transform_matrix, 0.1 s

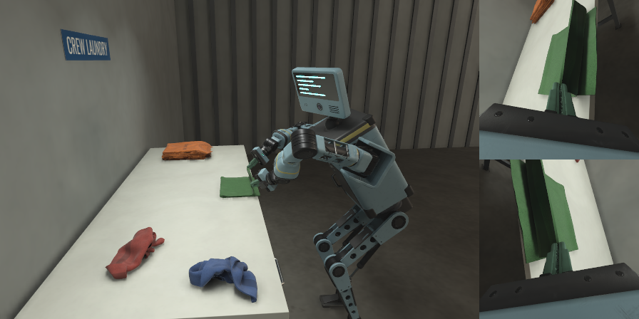R 530 -272 877, 69 52 -51, 59 0 81, 3. L 532 -1 873, 61 -65 -46, -59 1 -80, 3. Base. Camera 679 1553 1489, -5 -95 -29, -100 6 -2
right matrix: -0.418 0.590 0.691 0.530 0.856 0.001 0.517 -0.272 0.304 0.808 -0.505 0.877; gripper: 0.003
left matrix: -0.525 -0.593 0.610 0.532 -0.761 0.007 -0.648 -0.001 0.380 -0.805 -0.456 0.873; gripper: 0.003
base: 0.000 0.000 0.000

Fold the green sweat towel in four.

right matrix: -0.404 0.625 0.668 0.548 0.857 0.004 0.515 -0.272 0.320 0.781 -0.537 0.898; gripper: 0.000
left matrix: -0.507 -0.630 0.588 0.549 -0.763 0.012 -0.646 -0.001 0.400 -0.776 -0.487 0.893; gripper: 0.000
